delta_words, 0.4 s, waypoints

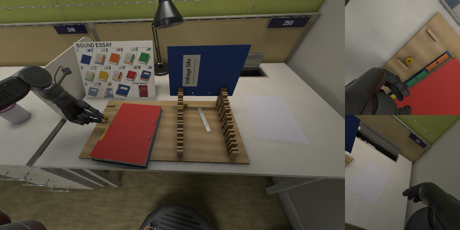R 529 114 94, 0 100 0, 22 0 98, 96, tips 15 -12 123, 21 106 124, 4 106 125, -13 107 122, -28 104 102. L -325 398 339, 86 48 -14, 48 -88 -7, 14, tips 15 -32 124, 24 -62 125, 7 -61 125, -10 -40 66, -22 -39 59. Base. Head 13 40. Camera 499, -3 76 65, 100 4 0

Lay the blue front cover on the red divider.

R right 1 L right 54 up 86 away 46 tipaway 15 cw 13 tipleft 19 open 1t500501500i500499500m500499500r500500500l500500500 B500500500 E500500
